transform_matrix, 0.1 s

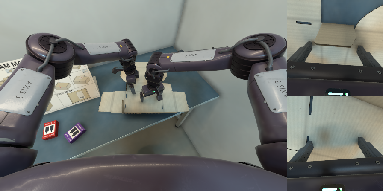R 511 -47 815, 7 3 -100, -38 93 0, 110. L 600 61 822, -1 -10 -99, 100 0 0, 110. Base. Head 0 56. Camera 124 -1 1411, 56 0 -83, 0 -100 0
right matrix: -0.924 -0.376 0.074 0.511 -0.374 0.927 0.030 -0.047 -0.080 0.000 -0.997 0.815; gripper: 0.110
left matrix: 0.004 1.000 -0.005 0.600 0.995 -0.004 -0.103 0.061 -0.103 -0.005 -0.995 0.822; gripper: 0.110
base: 0.000 0.000 0.000
head: -0.001 0.979

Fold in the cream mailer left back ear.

right matrix: -0.924 -0.375 0.078 0.511 -0.374 0.927 0.031 -0.047 -0.084 0.000 -0.996 0.805
left matrix: 0.003 1.000 -0.005 0.601 0.995 -0.004 -0.102 0.061 -0.102 -0.005 -0.995 0.822
